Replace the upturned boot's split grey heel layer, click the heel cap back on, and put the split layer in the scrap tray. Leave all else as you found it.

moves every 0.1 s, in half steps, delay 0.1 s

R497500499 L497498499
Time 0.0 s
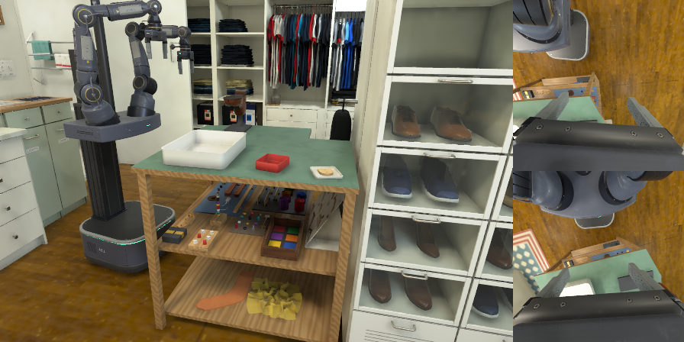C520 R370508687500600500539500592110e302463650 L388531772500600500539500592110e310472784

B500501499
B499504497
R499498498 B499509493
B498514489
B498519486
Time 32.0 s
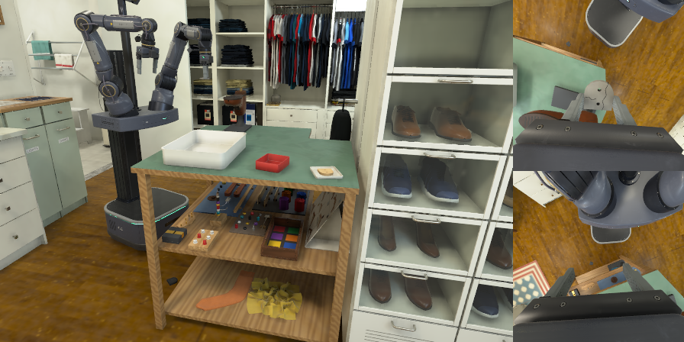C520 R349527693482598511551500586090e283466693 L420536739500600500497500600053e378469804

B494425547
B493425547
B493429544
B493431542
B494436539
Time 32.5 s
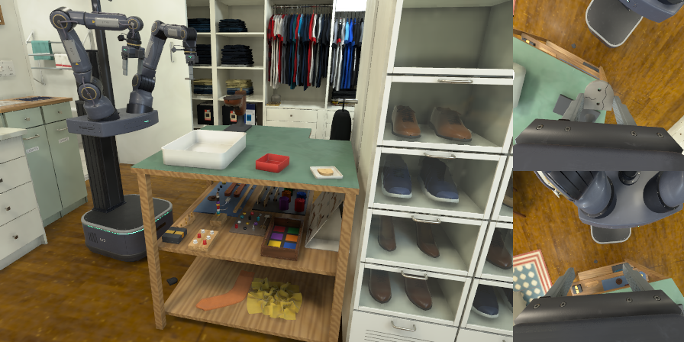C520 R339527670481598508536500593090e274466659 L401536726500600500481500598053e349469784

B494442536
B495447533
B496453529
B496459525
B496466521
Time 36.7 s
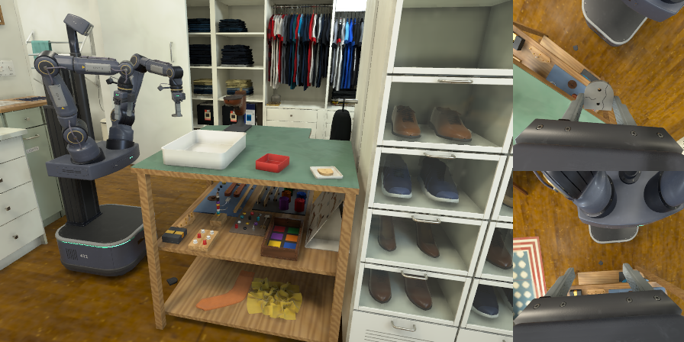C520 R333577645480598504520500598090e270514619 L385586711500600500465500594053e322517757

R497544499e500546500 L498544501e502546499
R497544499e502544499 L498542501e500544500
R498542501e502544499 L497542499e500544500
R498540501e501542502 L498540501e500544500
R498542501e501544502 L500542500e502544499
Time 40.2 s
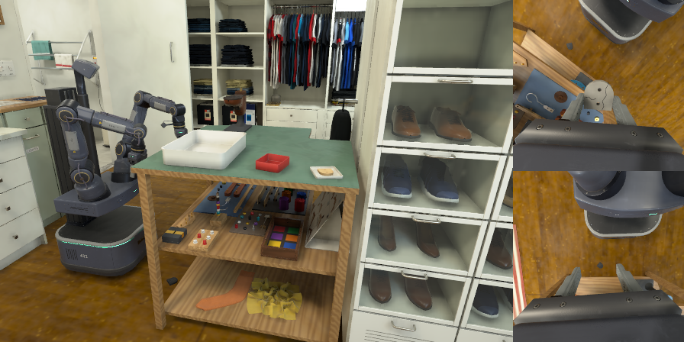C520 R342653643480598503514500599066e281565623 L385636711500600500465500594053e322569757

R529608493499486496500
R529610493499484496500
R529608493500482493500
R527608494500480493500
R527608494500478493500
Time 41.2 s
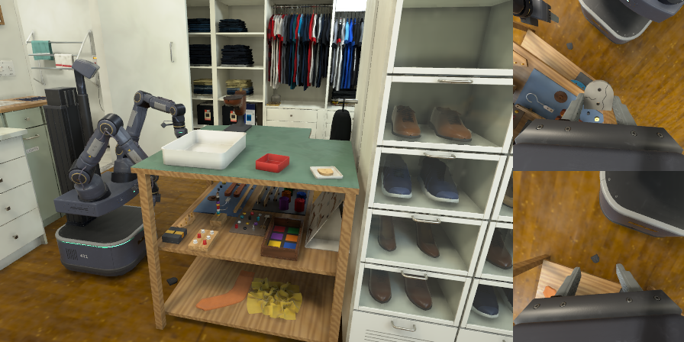C520 R356710639489599498478500598066e323582629 L385636711500600500465500594053e321568757

R527610494502474492500
R526608495502478492500
R524608493503480493500
R524610493501480494500
R526610495501480494500
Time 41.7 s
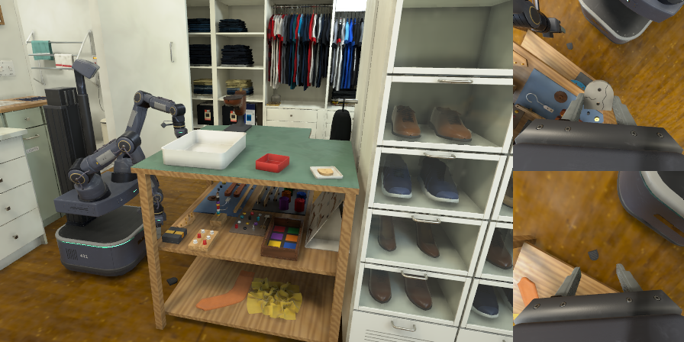C520 R363739637495600498458500591066e341603630 L385636711500600500465500594053e321568757

R526610495501482494500
R524610493502486496500
R524612493502488496500
R523608494502490496500
R524610496501492497500
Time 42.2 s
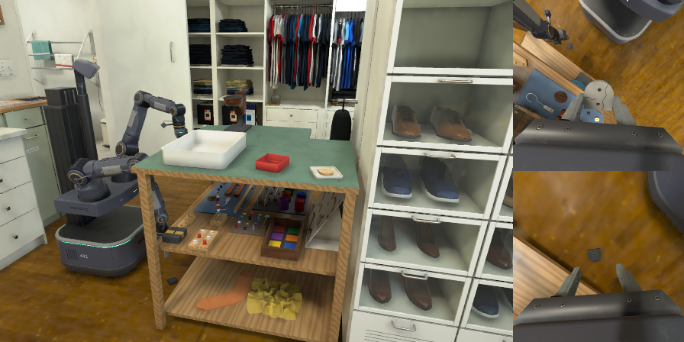C520 R370768636499600499446500584066e352630629 L385636711500600500465500594053e321568757

R524608496501492497500
R523610494
R518600495501498497500
R515586497
R509562499
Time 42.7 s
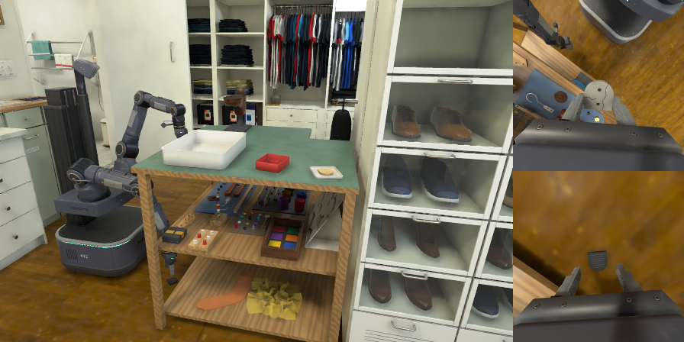C520 R375795635500600500442500581066e352659627 L385636711500600500465500594053e321568757

R503540498
R500520500
hold
R500500500500498500500
hold
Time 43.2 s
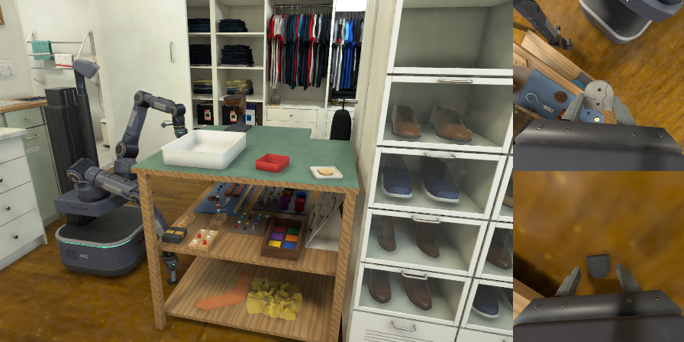C520 R376803635500600500442500581066e349671627 L385636711500600500465500594053e321568757

R500498500500500500500
hold
hold
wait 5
R504508502
R505518504
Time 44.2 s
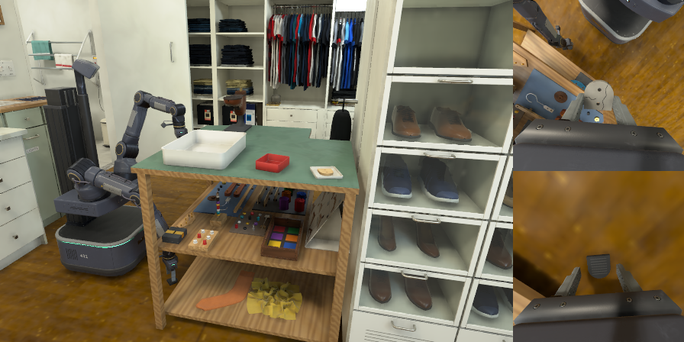C520 R376803635500600500441500581066e349671627 L385636711500600500465500594053e321568757

R502528503
R504530502
R503526501
R500520500500500500473
R500510500
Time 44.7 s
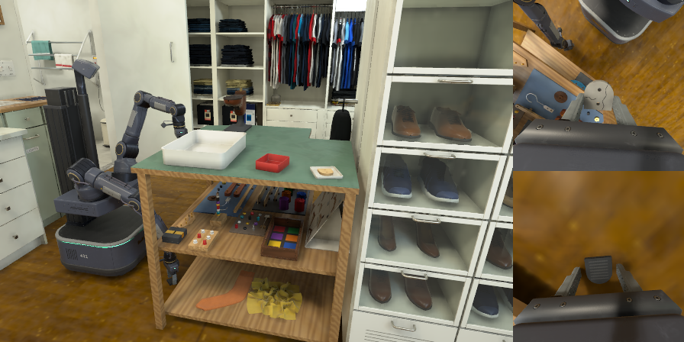C520 R377810635500600500441500581066e346679628 L385636711500600500465500594053e321568757

R500506500
hold
hold
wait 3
R498486501
R498466501
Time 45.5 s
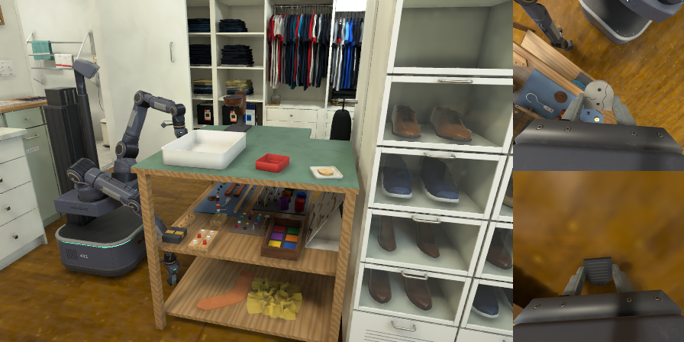C520 R377811635500600500441500581050e346681628 L385636711500600500465500594053e321568757

R498434497
R491412494500498500500
R488390493500496500500
R486384493500494500500
R487378492500494500500
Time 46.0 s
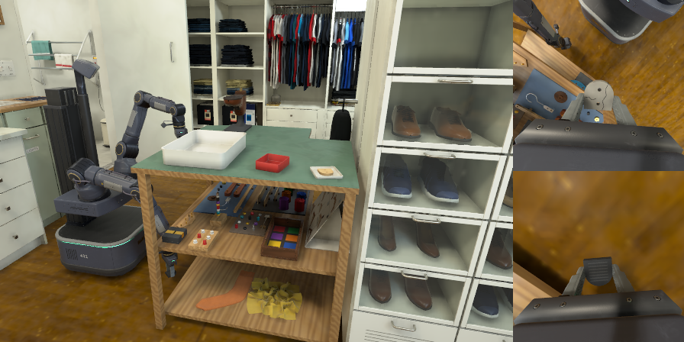C520 R375794635500600500440500580050e352661627 L385636711500600500465500594053e321568757

R486378493500492500500
R486378493499490503500
R486382493499488503500
R486380493500488500500
R484380494500486500500
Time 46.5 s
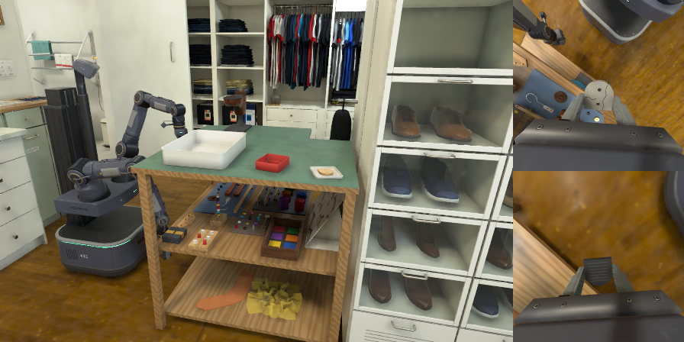C520 R372763633500600500434500575050e351629624 L385636711500600500465500594053e321568757

R486382493501484502500
R486380493501482502500
R484380491500482500500
R484382491500480500500
R484382491500478500500
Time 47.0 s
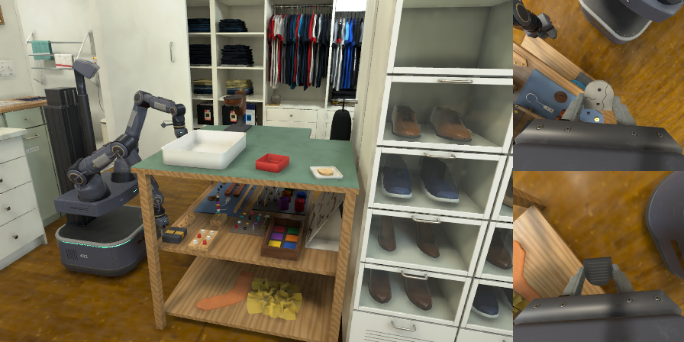C520 R368732631500600500424500565050e337602618 L385636711500600500465500594053e321568757

R484380491500478500500
R483382492500480500500
R484380491499480503500
R483384492499480503500
R484382491500482500500
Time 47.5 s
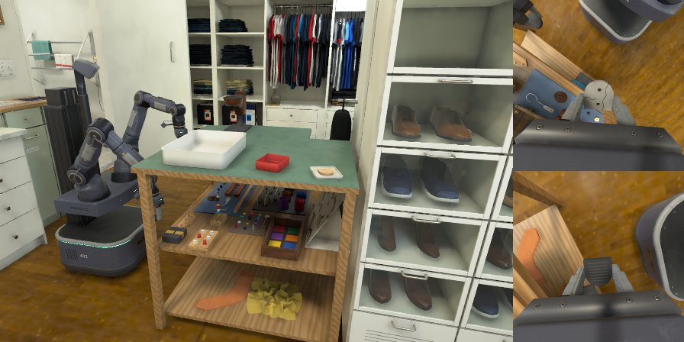C520 R364702629501600500413501550050e316583612 L385636711500600500465500594053e322568757

R483382492500484500500
R483382492500486500500
R484382491500486500500
R482382491501488502500
R482384491501490502500
